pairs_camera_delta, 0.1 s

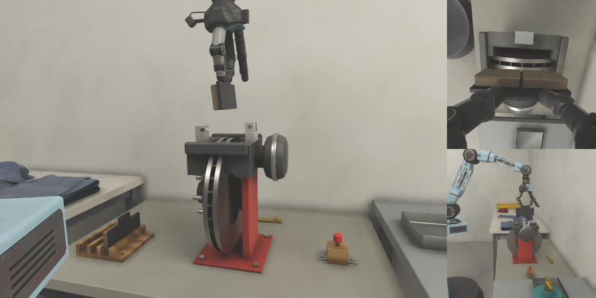R 4 -197 788, 2 99 15, 28 -15 95, 43, tips 0 -35 175, 30 103 173, 0 32 178, -30 105 172. Base. Camera 414, -2 -99 -15

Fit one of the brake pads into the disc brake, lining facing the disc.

position x=+26 y=+30 z=-1 rotation rx=+0.0 ry=+0.1 rz=-0.3 grip=-15 thumb thumb_x=+0 thumb_y=+30 thumb_z=-11 index index_x=+0 index_y=+0 index_z=+0 middle middle_x=+0 middle_y=-44 middle_z=-20 ring ring_x=+0 ring_y=+4 ring_z=-3
